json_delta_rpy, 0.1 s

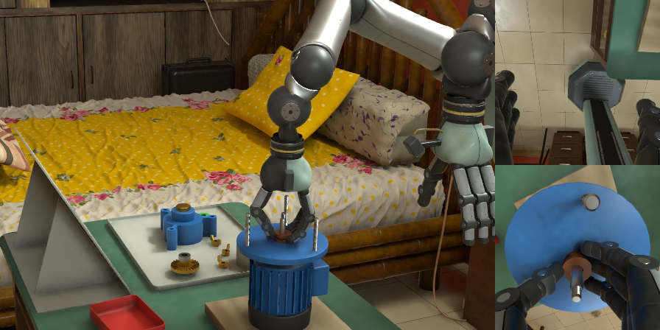R 580 -100 203, 0 -1 -100, -95 30 -1, 25, tips 0 -23 143, 23 13 145, 0 20 147, -23 13 145. L 448 214 338, 0 0 -100, 0 -100 0, 126, tips 0 76 145, 23 -74 147, 0 -74 147, -23 -74 147. Base. Camera 1162 1165 781, -36 -88 -31, -93 37 2

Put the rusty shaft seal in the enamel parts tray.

{"right": {"position": {"x": 0.4, "y": -0.1, "z": 8.1}, "grip": 0.08, "thumb": {"thumb_x": 0.0, "thumb_y": 1.1, "thumb_z": 0.5}, "index": {"index_x": 0.0, "index_y": -1.1, "index_z": 0.5}, "ring": {"ring_x": 0.0, "ring_y": -1.1, "ring_z": 0.5}}, "left": {"position": {"x": 0.4, "y": 0.0, "z": -0.2}}}
